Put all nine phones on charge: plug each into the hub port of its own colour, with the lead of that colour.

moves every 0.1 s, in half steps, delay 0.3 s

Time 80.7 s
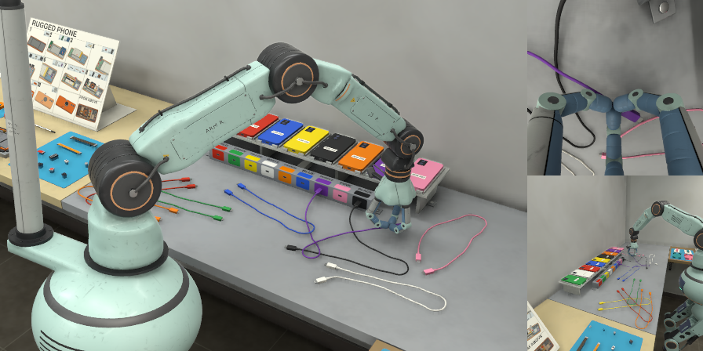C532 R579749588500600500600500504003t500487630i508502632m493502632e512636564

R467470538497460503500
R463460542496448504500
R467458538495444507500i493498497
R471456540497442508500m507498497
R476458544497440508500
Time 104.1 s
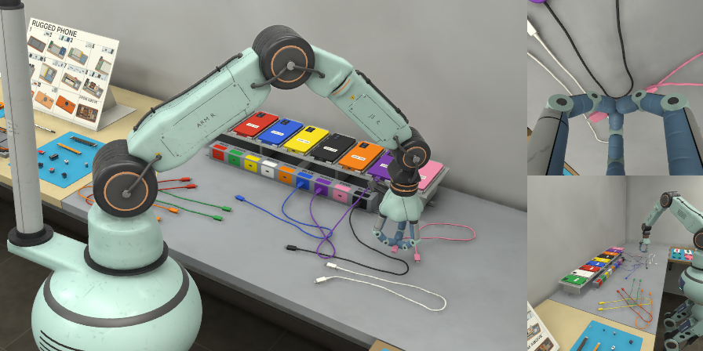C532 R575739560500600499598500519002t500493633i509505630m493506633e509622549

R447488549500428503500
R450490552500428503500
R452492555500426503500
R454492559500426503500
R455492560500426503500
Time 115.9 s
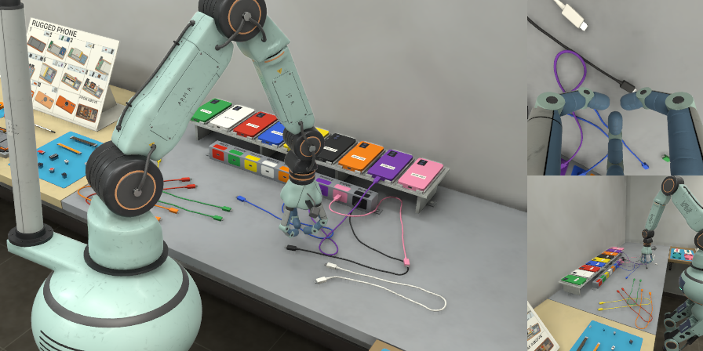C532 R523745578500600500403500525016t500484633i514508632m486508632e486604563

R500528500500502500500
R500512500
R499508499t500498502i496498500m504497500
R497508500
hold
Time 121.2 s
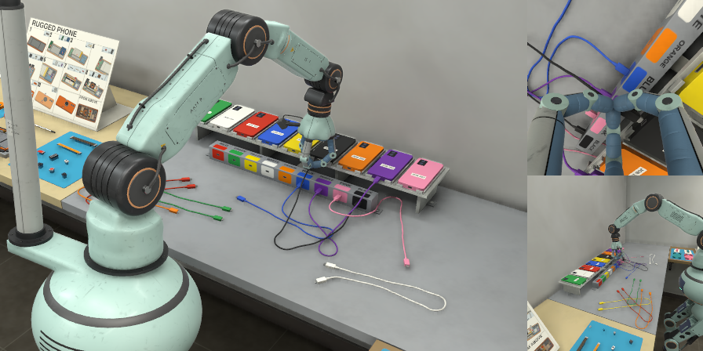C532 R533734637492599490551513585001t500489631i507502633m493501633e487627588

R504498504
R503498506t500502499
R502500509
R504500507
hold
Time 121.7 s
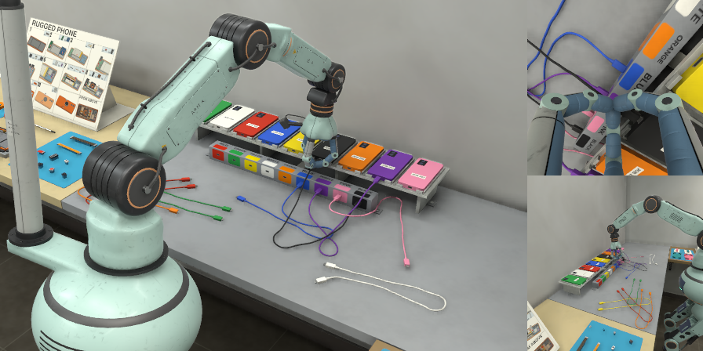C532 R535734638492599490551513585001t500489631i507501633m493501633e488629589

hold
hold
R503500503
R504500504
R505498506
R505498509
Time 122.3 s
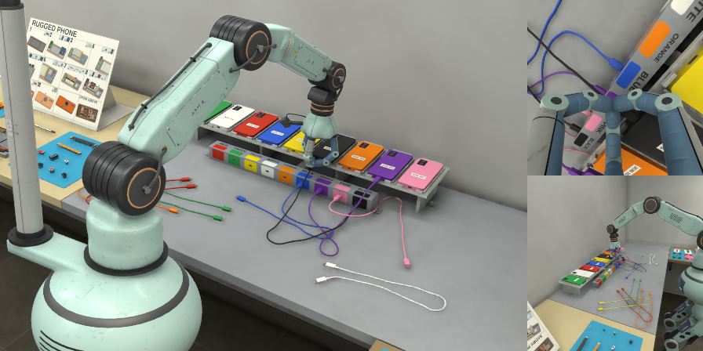C532 R535734640492599490551513585001t500489632i507501633m493501633e489630590

hold
hold
R501498501
R500498497i493499496m506500496
Rt500502499i496501497m504501497
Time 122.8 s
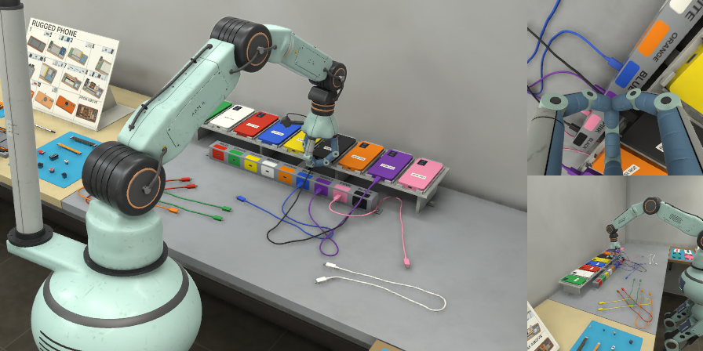C532 R535734640491599490551513585002t500488632i507500633m493499633e489631590

R500500500t500499500i501504499m498504499
R500500500t500498501i505506500m495506500
Rt500497501i505506500m495507500
Ri505506500m495507500
Ri503505500
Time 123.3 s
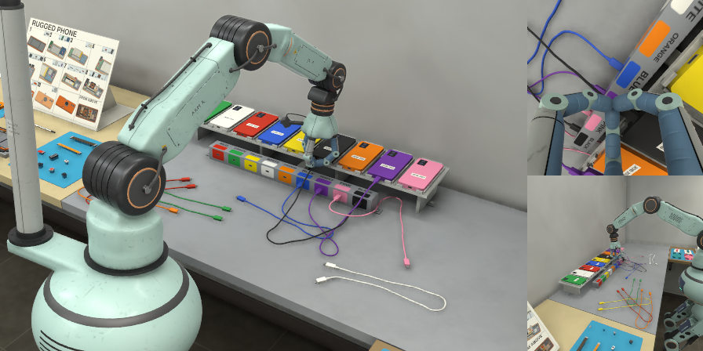C532 R535734640492599490551513585003t500488632i508502632m492501632e489630590

Ri502504500m498504500
Rm500500501
Ri499500501
Ri499498500m501498500
hold
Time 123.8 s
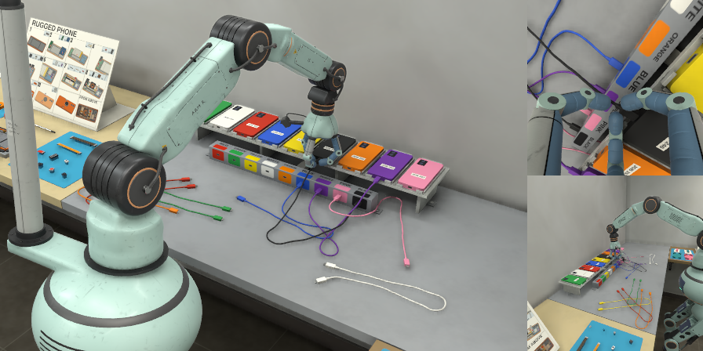C532 R535734640492599490551513585016t500485633i514509632m486509632e489630589

Ri499498500
hold
R500494500
R500486497500502500500
R506480489499508499500
R514480476500518497500
R527478456499534496500
R541478435497550494500t500499500i501501500m499501500
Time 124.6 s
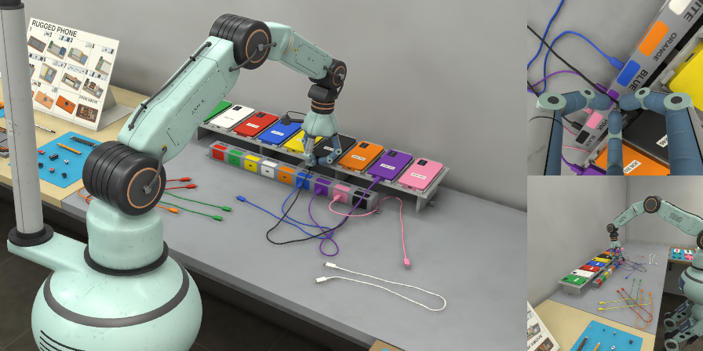C532 R535732639492599490552513585014t500485633i513507633m487507633e488629589

R547486424498562491500
R546496423498570491500
R546498423496572493500
R548500423496574493500
R547500424499572493500
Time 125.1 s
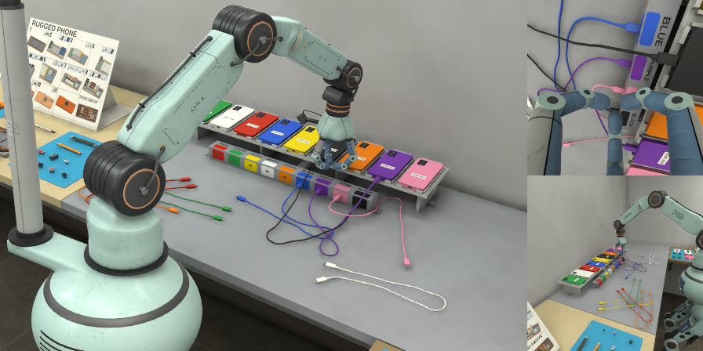C532 R545727623493599492584510553015t500484633i513507633m486508633e491622581

R547500424499572493500
R547500421499574493500
R548500423499574493500
R547500424497574494500
R547500421497576494500
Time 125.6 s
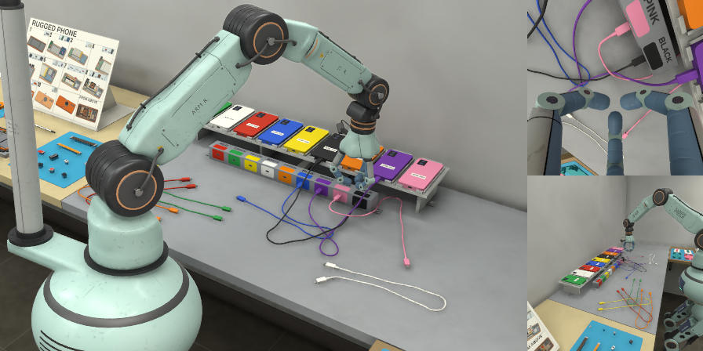C532 R558727602495600495599504485016t500484633i514508633m486508633e496619570

R547502421500576494500
R547504424500572494500
R544518427499572496500
R541534432500574497500
R533552448502574496500
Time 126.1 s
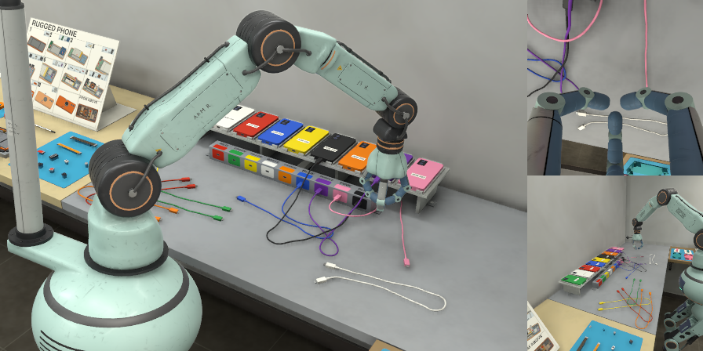C532 R572727580497600498565500424016t500484633i514508633m486508633e503618559

R524560464502566496500
R514550479500548497500
R505534490500532497500
R502514496
R500504497500504500500
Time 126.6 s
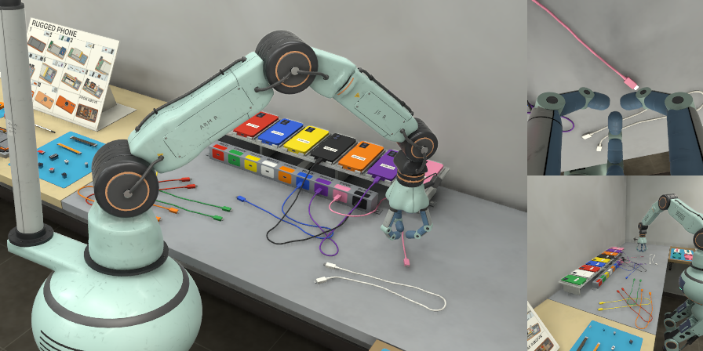C532 R581739566499600500505500400016t500484633i514508633m486508633e511626552

R500500500
hold
R501502501
R507522505
R515542508
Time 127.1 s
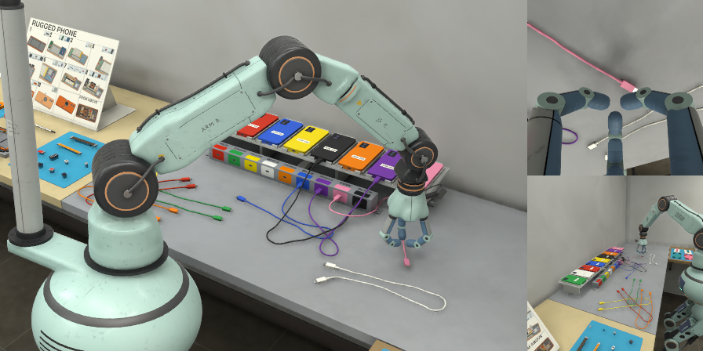C532 R581742565500600500494500400016t500484633i514508633m486508633e512628551

R515552508
R508552506499500499500
R503540503
R501526501
R500514500
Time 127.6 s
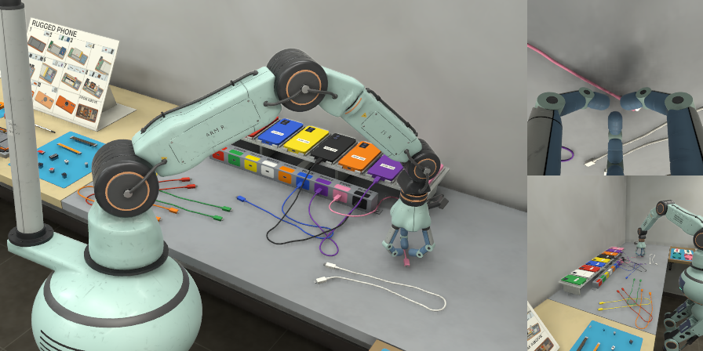C532 R584752566500600500494500400016t500484633i514508633m486508633e516635552

Rt500498502i495497500m504497500
Ri496498500
Ri496498500m504498500
Rt500498502i496498500m504498500
Ri496498500m504498500
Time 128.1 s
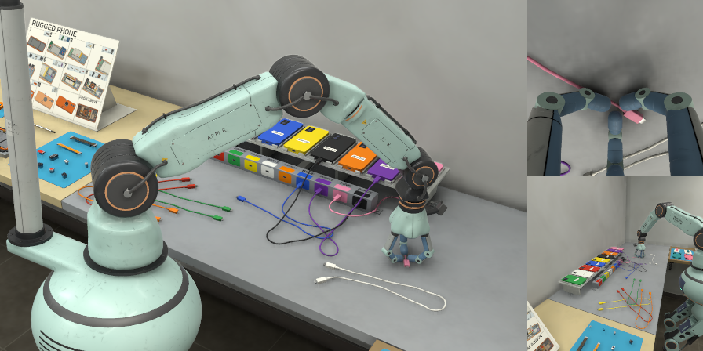C532 R584755567501600500495500400014t500485630i513507632m487508632e517639553

Ri500500501
Ri501501500m504498500
Rt500501501i495497497m504498497
hold
hold
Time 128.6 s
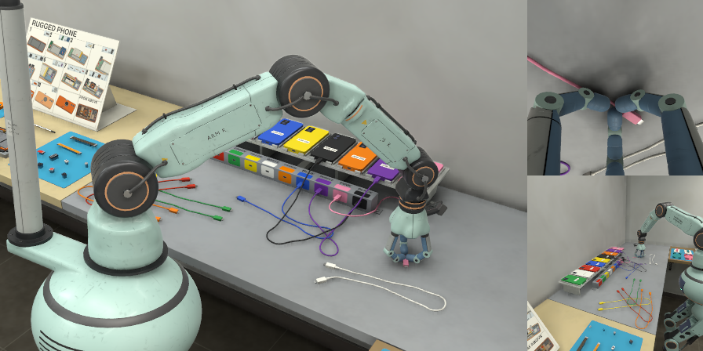C532 R584755567501600500495500400006t500485630i508505632m492504632e517639553

hold
R500500500t500501501
R500490500
R500484500t500502500m504499497
R500478500i495498497m505499497
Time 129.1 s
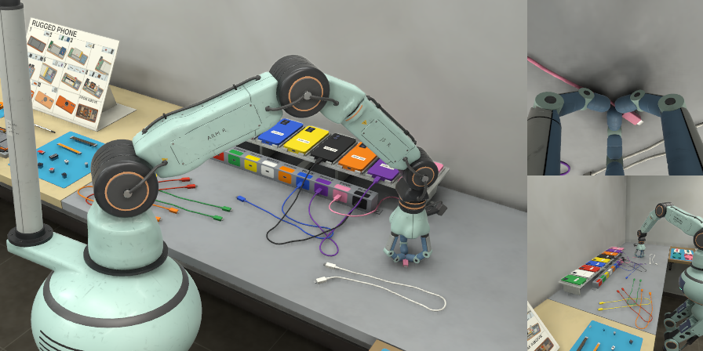C532 R584755567501600500495500400006t500485630i508504632m492503632e517639553

R500472500
R500472500
R499482499
Rt500501500
hold
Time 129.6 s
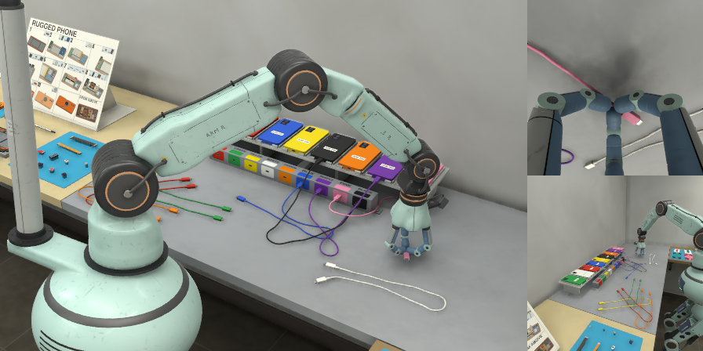C532 R584750567501600500494500400004t500486631i507503632m492503632e516635553

hold
R501494501
R504478504i495498497e503478500
R504462507501500499500t500501499e507458502
R503462506e510448502
R497482497499500501500e510466499
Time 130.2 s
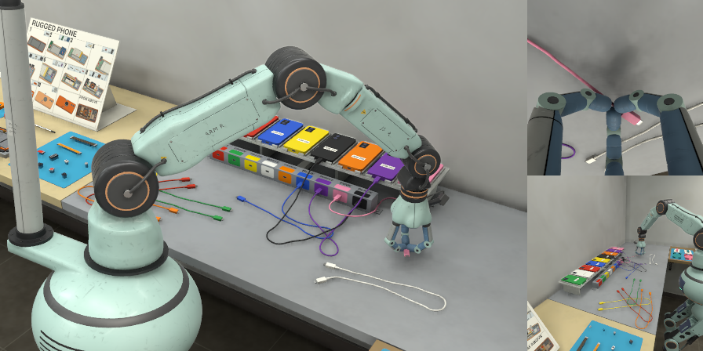C532 R584748567500600500494500400004t500486631i507503632m492503632e515634553

R496496490t500501500e507486499
hold
hold
R500496500500500500500m506499497
hold
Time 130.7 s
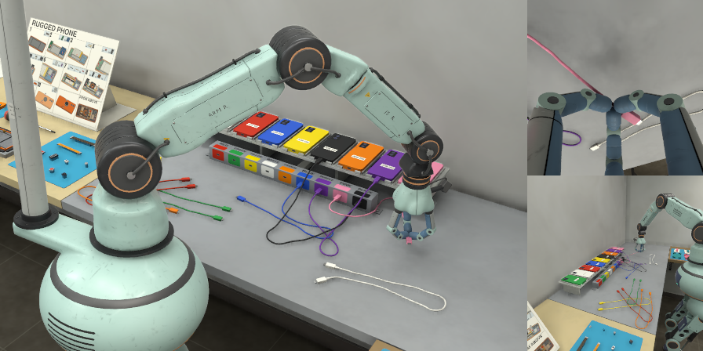C532 R585741567500600500494500400004t500487631i507503632m492502632e517624553

hold
hold
R500500500i494498497
R500500500500498500500
R500496503500492500500
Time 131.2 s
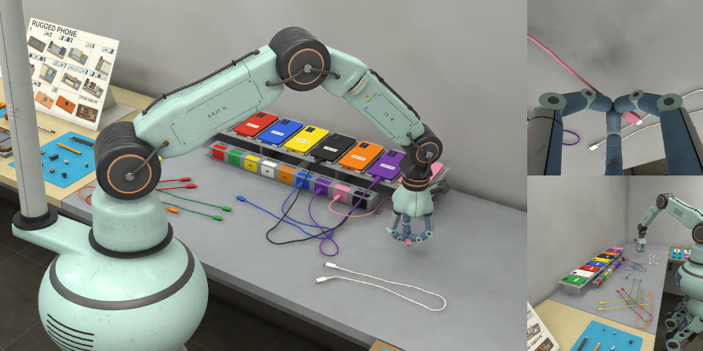C532 R584741566500600500494500400004t500487631i507503632m492502632e517624553

R497488506500482500500
R493480507499466501500t500502500m506499497
R491472508499450501500
R491470511498436504500
R490470512498428504500t500501499i494497496
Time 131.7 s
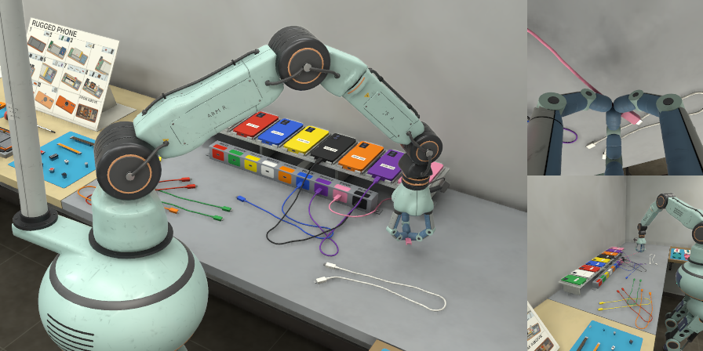C532 R584740567500600500501500400003t500487631i507503632m492502632e516624553

R489472515498426504500m507498496
R487474518498426504500
R485476516500426506500
R485474516500424506500t500501500
R485476519500424506500
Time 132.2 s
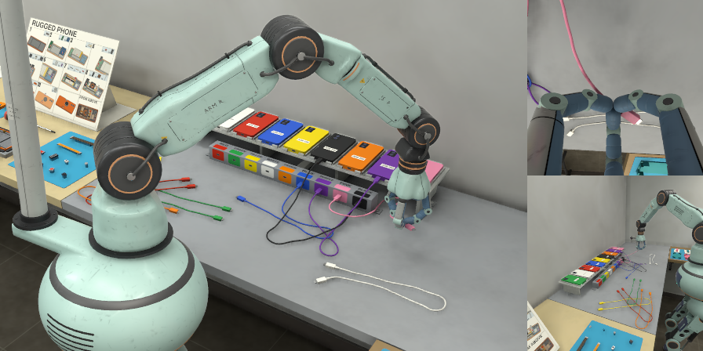C532 R582732570499600498552499415002t500488631i507503633m492502633e513619555

R484480521501426507500
R482482522501424507500
R481484520501424507500
R479484522501424507500
R481484523501424507500
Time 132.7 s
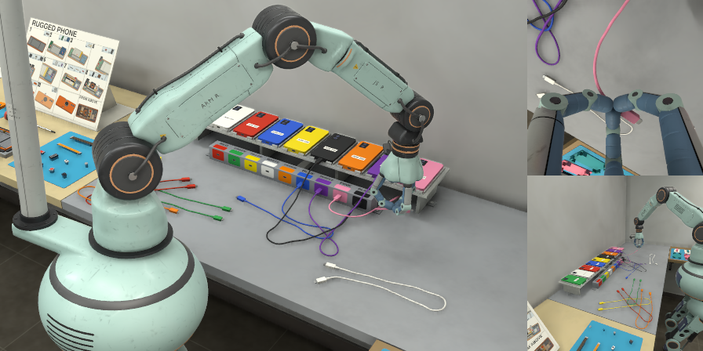C532 R577725575496600495597503477002t500488631i507502633m493501633e509615557

R481486523502424509500
R481488523502426509500
R482488522502428509500
R482488522502432509500
R487490515503450506500
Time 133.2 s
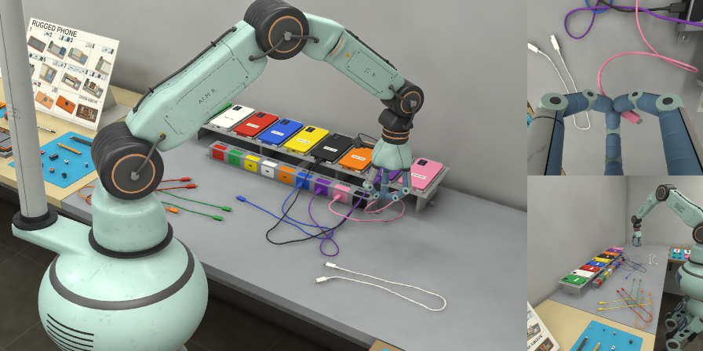C532 R571721581494600492587509548002t500488631i507502633m493501633e506612561

R491494508501470504500
R497498503500486503500
hold
hold
hold
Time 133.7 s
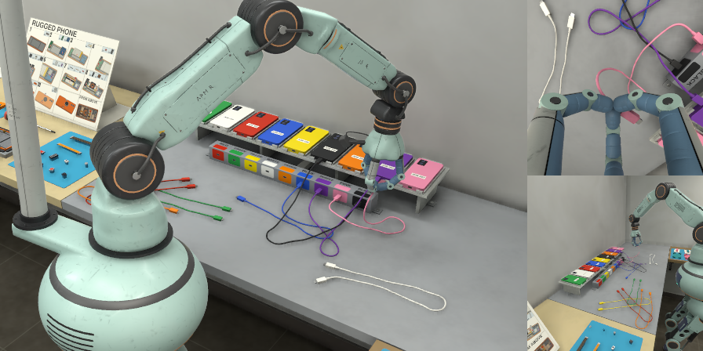C532 R567718586493599490552512584002t500488631i507502633m493501632e503610563

B500499500
B499495500
B498488500
B498482500
B498482500
B499487500
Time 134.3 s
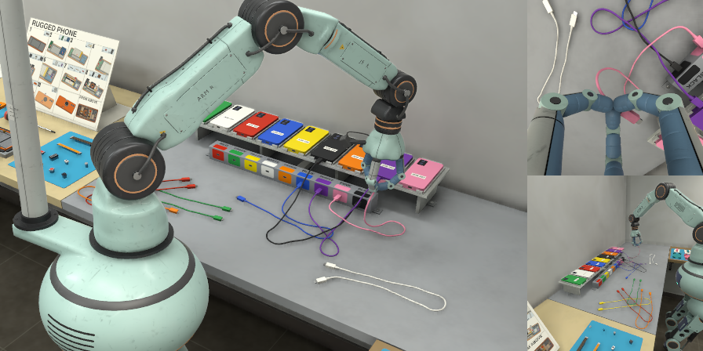C532 R568718585493599490549513586002t500488631i507502633m493501632e504610563

hold
hold
hold
hold
hold
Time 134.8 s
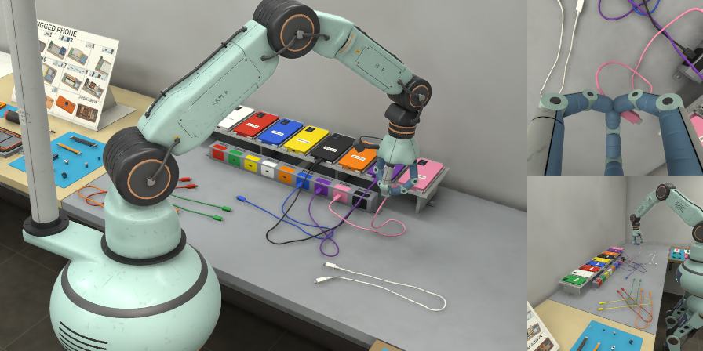C532 R574718581492599490549512586002t500488631i507502633m493501632e510610559

hold
hold
R507510510
R516524523
R527542541
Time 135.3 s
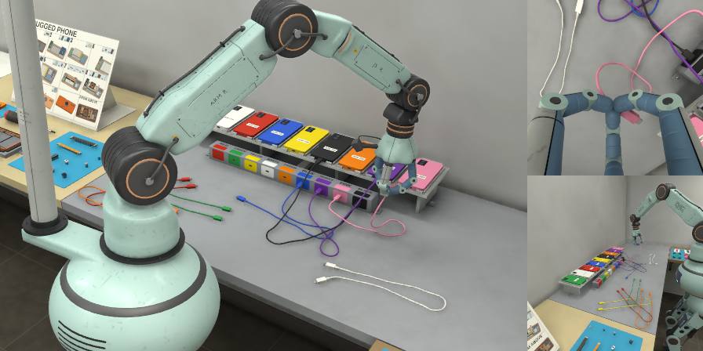C532 R573718581492599490549512586002t500488631i507502633m493501632e510610559

R536554557
R540554561
R537550558
R528534542i493498496
R517520528
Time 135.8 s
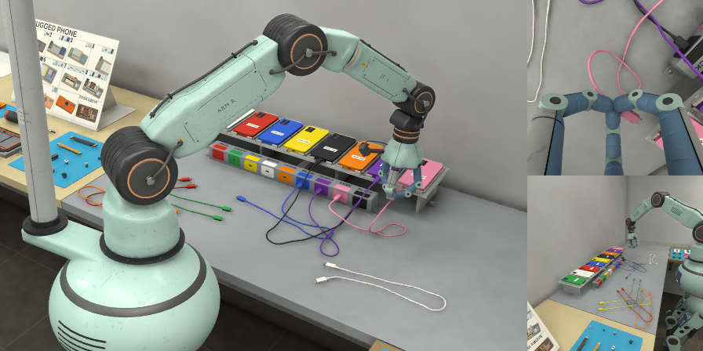C532 R580728591492599490549513586002t500488631i507502633m493501633e515622564

R509506513
R503502503501500499500
R500500500
Ri493498496
hold
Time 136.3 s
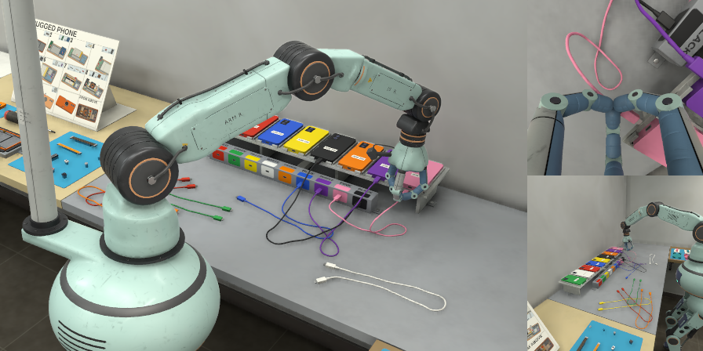C532 R586735600492599490549513586002t500488631i507502633m493501633e520637569

R501500501
R504498507501498499500
R507496513504496499500m507499496
R508498512
R508502506t500501499
R506504503
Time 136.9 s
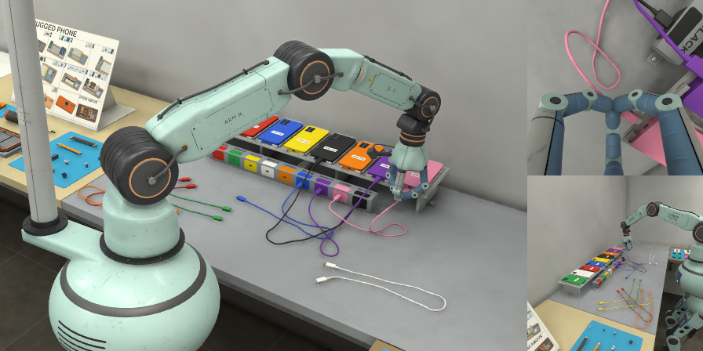C532 R586734601493599491548511587002t500488631i507502633m492501633e520637569

R506502503
R504500504
R503498506t500501500
R504496507
R505498509
